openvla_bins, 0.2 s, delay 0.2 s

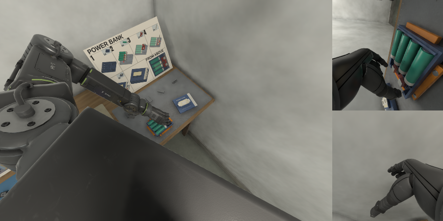R 248 -259 163, -42 -65 63, 91 -30 29, 81, tips 13 -10 103, 18 89 104, 3 90 105, -11 90 102, -24 88 86. L -5 37 692, 49 -3 87, -65 -67 34, 40, tips 13 -3 105, 12 -75 106, 5 -37 62, -8 -34 54, -18 -33 49. Base. Head 28 63. Camera 666, 0 -45 -89

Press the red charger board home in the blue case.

128 128 128 128 128 128 255 128 128 128 128 128 128 128 128 128 128 128 128 128 128 128 116 121 130 135 123 130 128 128 128 128 128 128 128 128 128 128 128 128 128 128 128 128 128 128 128 128 128
